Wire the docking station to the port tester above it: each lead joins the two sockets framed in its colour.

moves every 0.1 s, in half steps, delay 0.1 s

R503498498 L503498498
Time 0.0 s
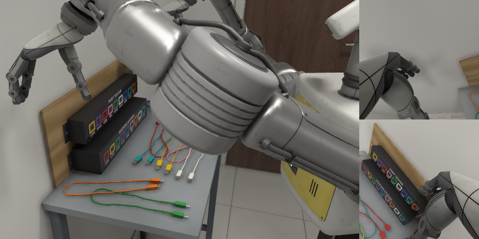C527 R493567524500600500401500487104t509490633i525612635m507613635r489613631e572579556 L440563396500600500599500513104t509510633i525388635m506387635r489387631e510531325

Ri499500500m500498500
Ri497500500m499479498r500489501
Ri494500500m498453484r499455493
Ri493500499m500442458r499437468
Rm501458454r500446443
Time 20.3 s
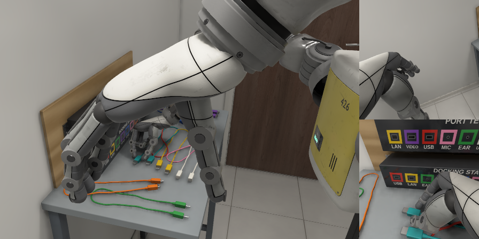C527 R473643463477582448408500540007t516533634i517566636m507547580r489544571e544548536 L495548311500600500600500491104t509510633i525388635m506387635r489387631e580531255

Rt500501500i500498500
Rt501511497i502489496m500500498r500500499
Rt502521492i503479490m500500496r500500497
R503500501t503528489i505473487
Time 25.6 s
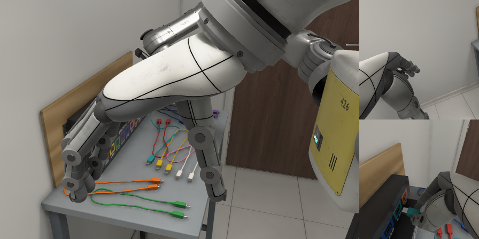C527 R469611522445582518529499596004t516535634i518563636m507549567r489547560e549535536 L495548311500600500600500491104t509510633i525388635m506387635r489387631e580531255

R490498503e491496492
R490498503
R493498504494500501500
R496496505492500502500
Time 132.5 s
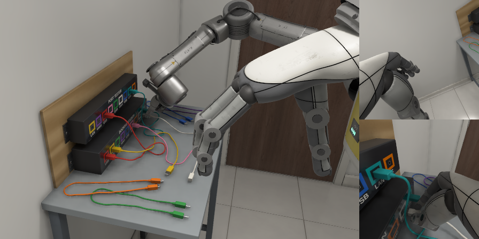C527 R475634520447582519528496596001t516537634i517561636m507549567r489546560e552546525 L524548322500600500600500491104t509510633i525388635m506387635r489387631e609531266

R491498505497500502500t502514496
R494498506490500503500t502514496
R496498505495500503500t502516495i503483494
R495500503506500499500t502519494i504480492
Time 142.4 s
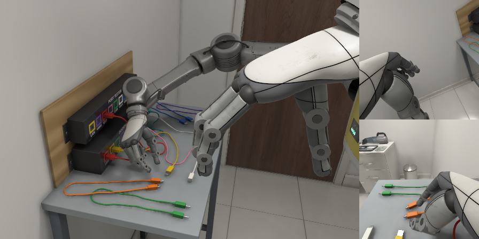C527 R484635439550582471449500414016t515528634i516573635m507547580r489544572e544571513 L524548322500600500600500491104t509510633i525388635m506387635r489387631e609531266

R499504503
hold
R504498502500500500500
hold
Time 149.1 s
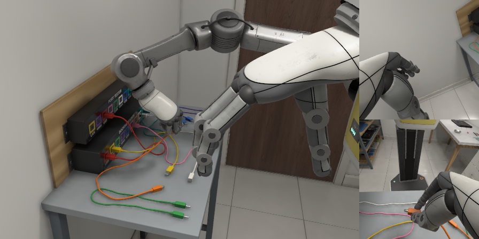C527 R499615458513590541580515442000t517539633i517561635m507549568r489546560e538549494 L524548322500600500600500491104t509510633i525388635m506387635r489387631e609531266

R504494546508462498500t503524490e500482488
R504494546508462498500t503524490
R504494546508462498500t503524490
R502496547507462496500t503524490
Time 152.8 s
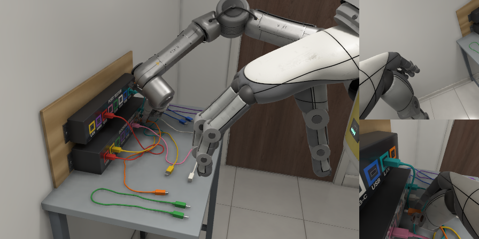C527 R475634509458588523540495591001t517538633i517561635m507549568r489546560e544540507 L524548322500600500600500491104t509510633i525388635m506387635r489387631e609531266

R531490478498494501500
R510490478t503512496i502488496
R488492484t502510497i501490497
R472496495
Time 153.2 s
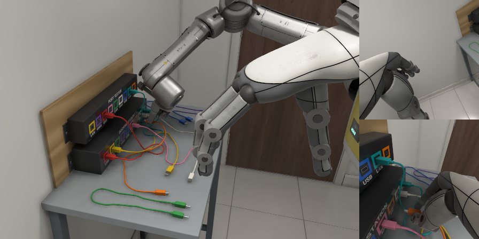C527 R480632504456588521537497593001t517538633i517561635m507549568r489546560e546537508 L524548322500600500600500491104t509510633i525388635m506387635r489387631e609531266

R468500509
R480504521i502489496
R494508526
R503508526
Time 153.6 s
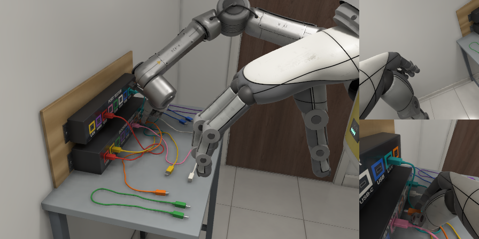C527 R474633505457588521537496593001t517538633i517562635m507549568r489546560e544539506 L524548322500600500600500491104t509510633i525388635m506387635r489387631e609531266

R505508520
R505504513
hold
hold
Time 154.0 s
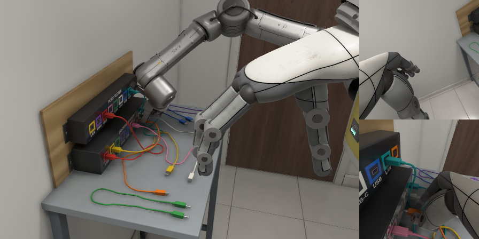C527 R474634509457588521537496593001t517538633i517561635m507549568r489546560e545540509 L524548322500600500600500491104t509510633i525388635m506387635r489387631e609531266

hold
R498500504
R494500506
R491500505
R490498503
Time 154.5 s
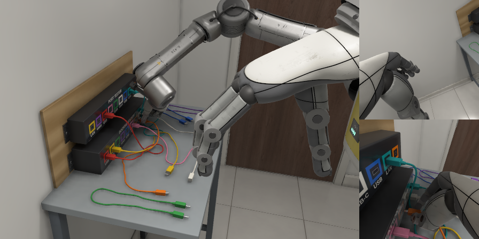C527 R473634510457588521537496593001t517538633i517561635m507549568r489546560e545541508 L524548322500600500600500491104t509510633i525388635m506387635r489387631e609531266

R490498503
R493498504
hold
Rt503513496i502487495
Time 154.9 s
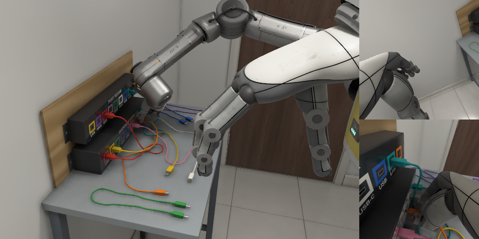C527 R471634510457588521537496593001t517538633i517561635m507549568r489546560e544542508 L524548322500600500600500491104t509510633i525388635m506387635r489387631e609531266

Rt503516495i503484494
Rt503519493i503482492
R499498503t504525490i505475489
Rt506536481i508465479
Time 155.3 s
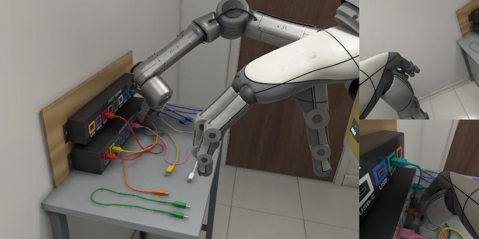C527 R471634510457588521537496593000t517539633i517561635m507549568r489546560e544542508 L524548322500600500600500491104t509510633i525388635m506387635r489387631e609531266

R499498503t506537481i508464479
R493500504t506538480i508463478
R489502504t506537480
R489502504t506537480
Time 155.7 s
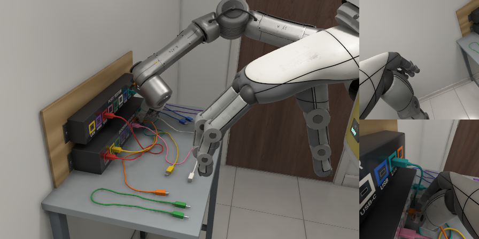C527 R471634510457588521537496593000t517540633i517561635m507549568r489546560e544542508 L524548322500600500600500491104t509510633i525388635m506387635r489387631e609531266

R489502504t506537481
R489504504t506536481
R491504505t506536481
R492502507t506536481
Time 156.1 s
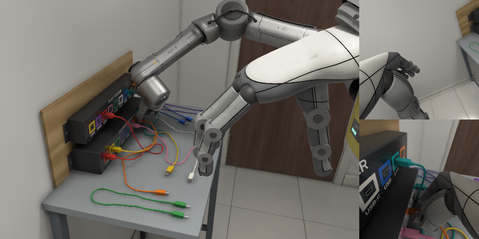C527 R469635510457588521537496593000t517540633i517561635m507549568r489546560e543543507 L524548322500600500600500491104t509510633i525388635m506387635r489387631e609531266

R489500509t506536481
R486502508t506536481
R486502508t504537481
R486502508t504537481
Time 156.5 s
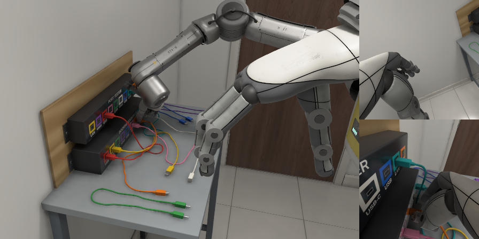C527 R469635510457588521537496593000t517540633i517561635m507549568r489546560e543544507 L524548322500600500600500491104t509510633i525388635m506387635r489387631e609531266

Rt504537481
R486502508t504537481
Rt504537481
R488502507t504537481
R499500503t504537481
R509500499t504537481
R511500499t504537480i508462477
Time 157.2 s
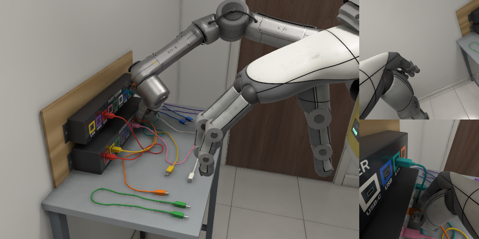C527 R469635510457588520537496593000t517540633i517561635m507549568r489546560e543544507 L524548322500600500600500491104t509510633i525388635m506387635r489387631e608531266

Rt504537480
Rt505537480
Rt505537481
Rt503529487i505470485
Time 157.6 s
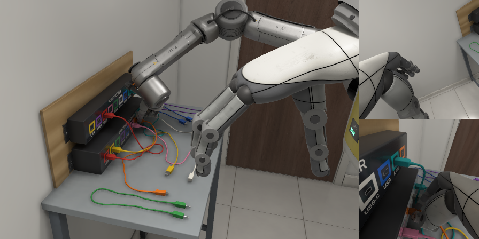C527 R470635510457588521537496593000t517540633i518561635m507549568r489546560e544543507 L524548322500600500600500491104t509510633i525388635m506387635r489387631e609531266

R503498501t501510497i502489496
R500498500t500500499i500501500
R504492500t500499500
R512486498i499500500
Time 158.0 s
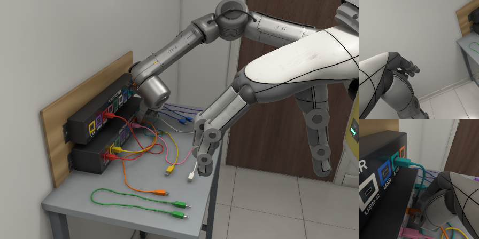C527 R470635510457588521537496593001t517539633i518563636m507549568r489546560e544543507 L524548322500600500600500491104t509510633i525388635m506387635r489387631e609531266

R520476495i500500499
R523466492498504501500t500503500i500495499m500498512r500497511
R526460490499512503500t501514496i502484494m500498509r500498509
R528456489500520504500t503525490i505473488m500499504r500499504
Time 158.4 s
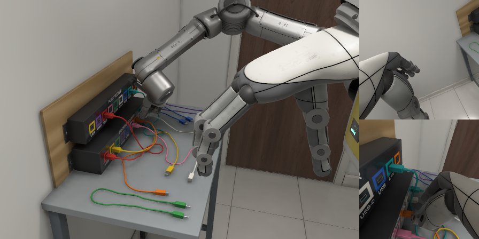C527 R473629508457588521539497592000t517540633i518561635m507547574r489544566e545539509 L524548322500600500600500491104t509510633i525388635m506387635r489387631e609531266

R531458487500528507500t499496502i499504502m499500504r500500503
R532460484501534509500t499496502i499506502e498482480
R534460483501538511500t501511496i502491496m500500502r500500502
R534460483500538512500t500499501i500502501m500500501r500500501
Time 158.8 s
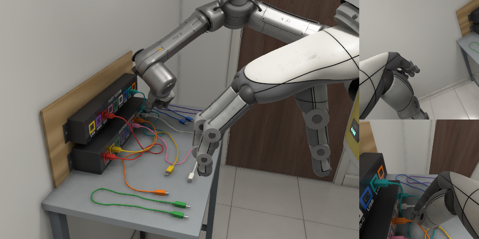C527 R479621505457585530557500582000t517541634i518559635m506547580r489543571e546534507 L524548322500600500600500491104t509510633i525388635m506387635r489387631e609531266

R533462481500538512500t500506499i500496499
R530468480499538510500t499500500i499501500m500500496r500500497
R525474472498540508500t499498501i499502501m500500501r500500501
R521480465498540508500m500500501r500500501
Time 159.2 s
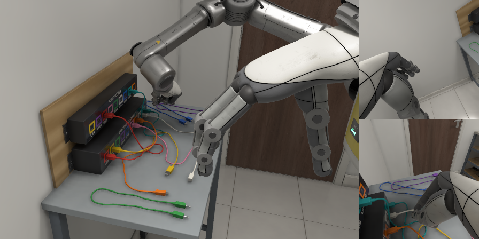C527 R486613502459582541576506564000t517543633i518558634m507547578r489544569e546531505 L524548322500600500600500491104t509510633i525388635m506387635r489387631e609531266

R519488457498540508500
R517494453497538506500
R513496451494538506500
R513496454494540506500
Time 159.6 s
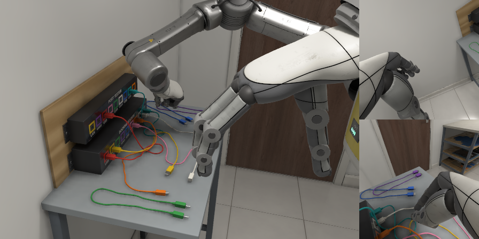C527 R489611492468581550591511540000t517541635i517560636m507547580r489544571e543533499 L524548322500600500600500491104t509510633i525388635m506387635r489387631e609531266

R513498454496540505500
R512500452495538503500
R510504453495538503500
R510504453493538504500e488520468
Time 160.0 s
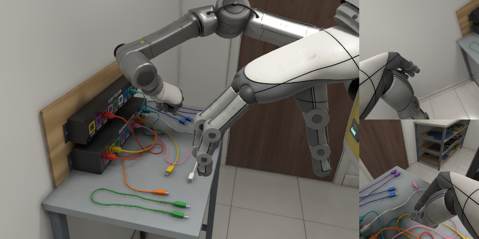C527 R492611482481582554598515513000t517541635i517560636m507547580r489544571e540538494 L524548322500600500600500491104t509510633i525388635m506387635r489387631e609531266

R509504456495538503500e489518465
R511502455494538501500e489522469
R509504456494540501500e490532478
R509506456492540502500e490530483
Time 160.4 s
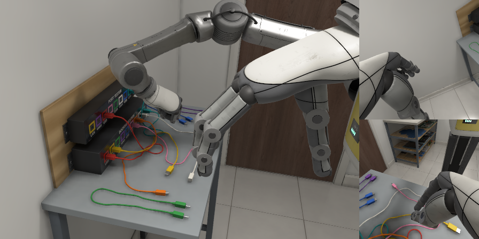C527 R494612472495583555598516485000t517541635i517560636m507547580r489544571e538542488 L524548322500600500600500491104t509510633i525388635m506387635r489387631e609531266

R510508457493538504500e491528489
R510508457495538503500
R510508457494538501500
R510508457494540501500
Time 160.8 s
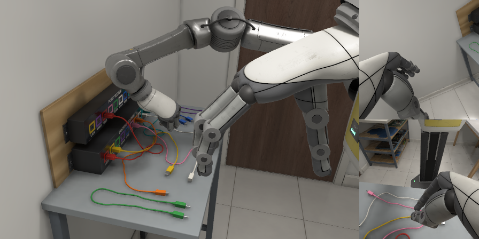C527 R496614462508585551589517458000t517541635i517560636m507547580r489544571e537547486 L524548322500600500600500491104t509510633i525388635m506387635r489387631e609531266

R510508457492540502500
R511510459492538502500
R509510460494538501500
R508512461493538500500
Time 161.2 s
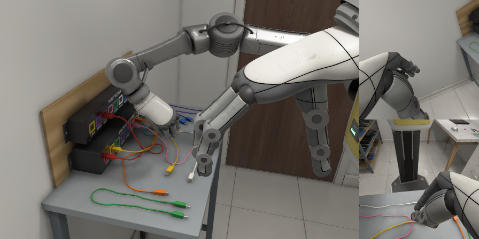C527 R498616453521588543574515434000t517541635i517560636m507547580r489544571e536551487 L524548322500600500600500491104t509510633i525388635m506387635r489387631e609531266

R506512462494538497500
R504512463493538495500
R503514461493540495500
R502514464492540493500
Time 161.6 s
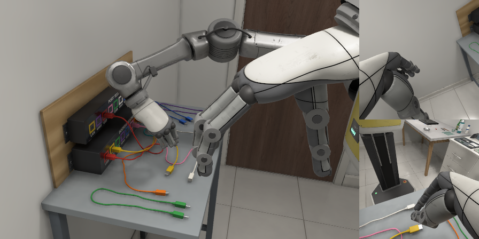C527 R499618444534588532553510416000t517541635i517560636m507547580r489544571e536555489 L524548322500600500600500491104t509510633i525388635m506387635r489387631e609531266

R502516464493538492500
R502516464494538494500
R505518465495538496500
R506520467495540496500
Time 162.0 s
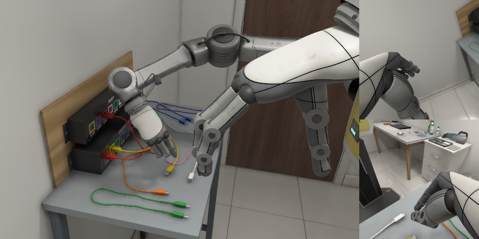C527 R499622435546587518528505404000t517541635i517560636m507547580r489544571e537560492 L524548322500600500600500491104t509510633i525388635m506387635r489387631e609531266

R506520467494540497500
R506522467495540496500
R500522472495540496500
R494524478495538496500
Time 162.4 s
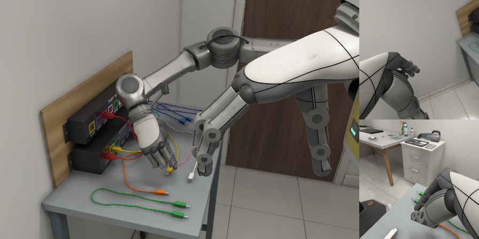C527 R500626427552585502501502400000t517541635i517560636m507547580r489544571e538563498 L524548322500600500600500491104t509510633i525388635m506387635r489387631e609531266

R483528487494534494500
R472532495496530493500
R465536499497524495500
R463536500499516498500
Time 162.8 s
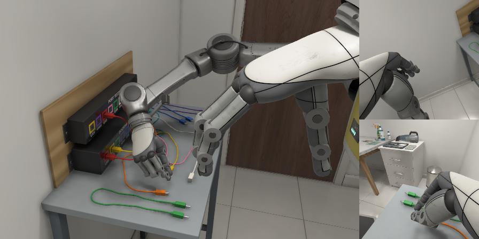C527 R495632424555583487477500403000t517541635i517560636m507547580r489544571e539569502 L524548322500600500600500491104t509510633i525388635m506387635r489387631e609531266

R468534500500508500500
R472528500
R481520499
R488512500
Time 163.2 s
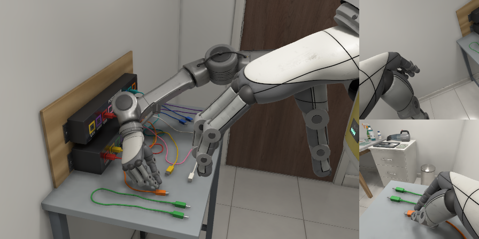C527 R488639423555582484472500404000t517541635i517560636m507547580r489544571e538576496 L524548322500600500600500491104t509510633i525388635m506387635r489387631e609531266

hold
R501500502
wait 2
Rt500497500i500503500
R504498502500502500500t499494500i499507500
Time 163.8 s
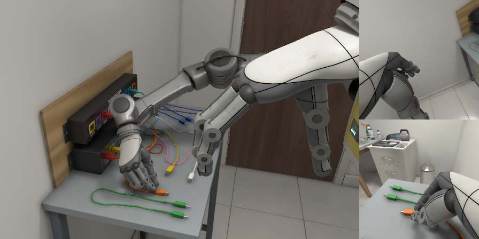C527 R487640423555582484472500404000t517541635i517560636m507547580r489544571e538578493 L524548322500600500600500491104t509510633i525388635m506387635r489387631e609531266

R505498501500506500500t499491500i499510500
R507498500500508500500t499491500i499509500
R507498500498508501500
R507496500498508501500
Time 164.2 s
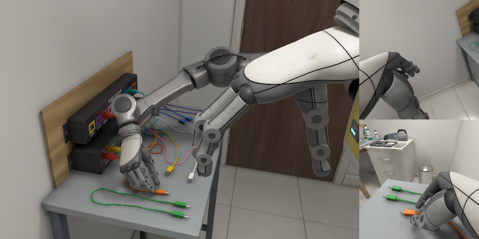C527 R487640423554582483469500405009t516533635i517569635m507547580r489544571e538577495 L524548322500600500600500491104t509510633i525388635m506387635r489387631e609531266

R506498499500508500500
R506498499500506500500i500501500
R507500500500506500500
R509502499500506500500
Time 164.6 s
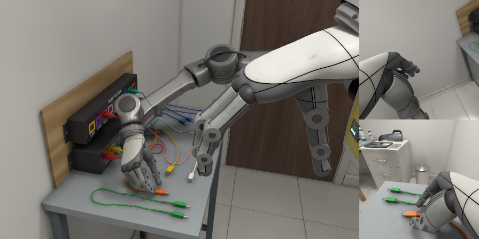C527 R488640422553582480464500407013t515530635i516571635m507547580r489544571e539576498 L524548322500600500600500491104t509510633i525388635m506387635r489387631e609531266

R509508499
R511512499500502500500
R509512499
R507508500
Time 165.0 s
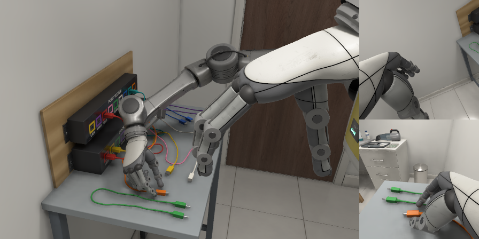C527 R489642422553582478462500408013t515530635i517571635m507547580r489544571e539577501 L524548322500600500600500491104t509510633i525388635m506387635r489387631e609531266

R504504500
hold
Rt501504500i500497500
Rt501506500i500495500
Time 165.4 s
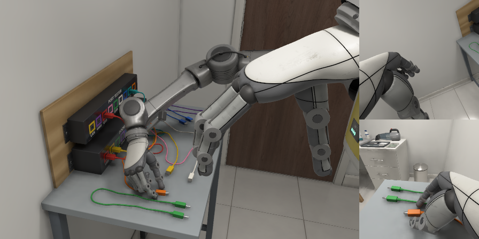C527 R490643421553582478462500408013t515530634i517571635m507547580r489544571e540577501 L524548322500600500600500491104t509510633i525388635m506387635r489387631e609531266

Ri500495500
Rt501506500i500495500
Rt501505500i500495500
Rt501506500i501495500
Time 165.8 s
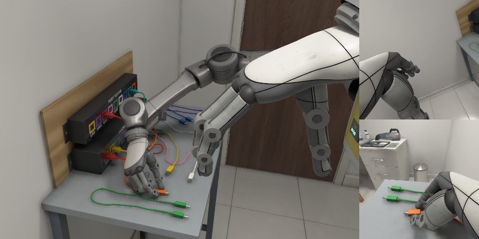C527 R490643421553582478462500408005t516535635i517565636m507547580r489544571e540577500 L524548322500600500600500491104t509510633i525388635m506387635r489387631e609531266

Rt501506500i501494500
Rt500503499i500498499
Rt501513496i501488496m500500499r500500499
Rt503523491i504479491m500500496r500500497
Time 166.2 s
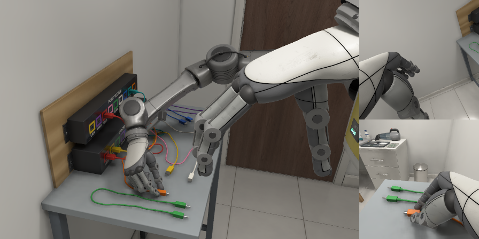C527 R490643421553582478462500408001t516537635i517563636m507547580r489544571e540577500 L524548322500600500600500491104t509510633i525388635m506387635r489387631e609531266

Rt503529487i505473487
Rt503528487m500500497r500500497
R503496501t503528488i503472486m500500497r500500497
R501490502t503528488m500500497r500500497
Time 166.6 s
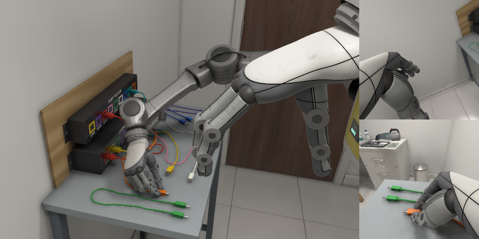C527 R490643421553582478462500408000t517539634i519561635m507547576r489544568e540577500 L524548322500600500600500491104t509510633i525388635m506387635r489387631e609531266

R496480505t503525490i504476489m500500497r500500497
R491470508t502517494i502484494m500500497r500501497
R489466509t501513496i502488496m500500497r500501497
R489470509t501514496m500500497r500501497
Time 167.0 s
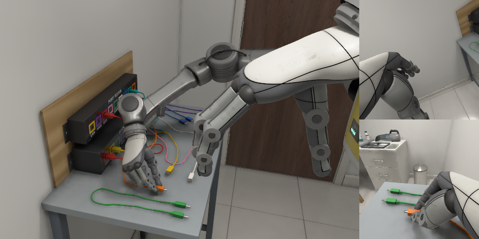C527 R488639422553582478462500408000t517539634i517561635m507547572r489544564e539576500 L524548322500600500600500491104t509510633i525388635m506387635r489387631e609531266

R492480507t501514496i502487495m500500497
R498490504t501514495m500501497r500501498
R501496502
hold
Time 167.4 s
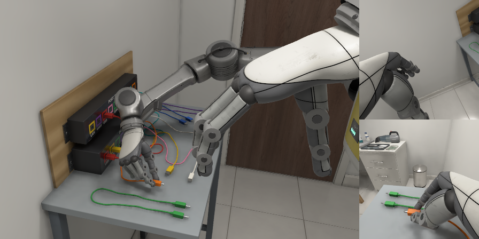C527 R486636423553582478462500408000t517539634i517561635m507548568r489545561e539574500 L524548322500600500600500491104t509510633i525388635m506387635r489387631e609531266

hold
R507494500499498503500
R516490500500494504500
R527482498502486508500
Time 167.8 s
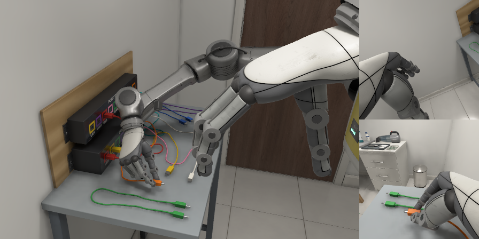C527 R487636423552583479463500407000t517538634i517561635m507548568r489546560e539574500 L524548322500600500600500491104t509510633i525388635m506387635r489387631e609531266

R536476498504480511500
R541472499506472515500
R542468506507468517500t502517495i503484494r500501500
R534470515508466514500t502520494i503481493
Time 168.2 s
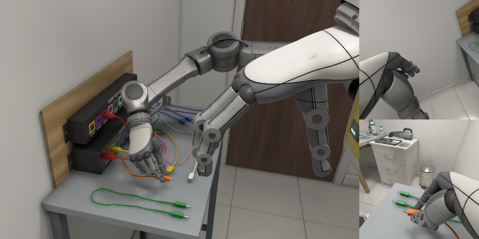C527 R494631423547588490478500403000t517538634i517561635m507548568r489546560e539567503 L524548322500600500600500491104t509510633i525388635m506387635r489387631e609531266

R524472526509464511500t503522492i504479491
R514474536509464508500t503525490i505476489
R509474541511464507500t503527488i505473487
R508476542511462507500t503528488i504472487
